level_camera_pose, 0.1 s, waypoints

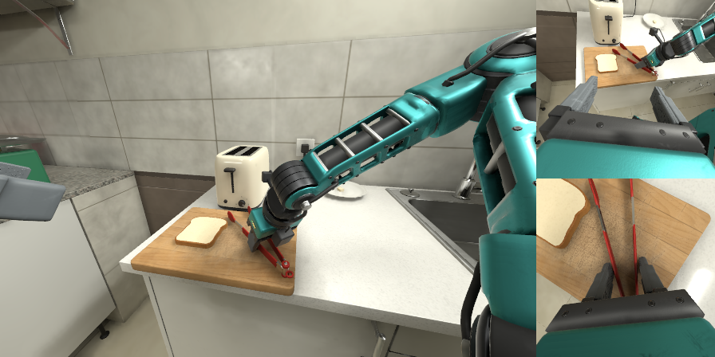R -12 286 349, -25 86 43, 87 1 50, 47. L -221 62 146, 40 56 73, 88 0 -48, 94. Camera 327, 0 35 94, 100 0 0
R497572337475586543587501550047 L445516286540556573588500452094

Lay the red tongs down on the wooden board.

R497571337476586544588500548050
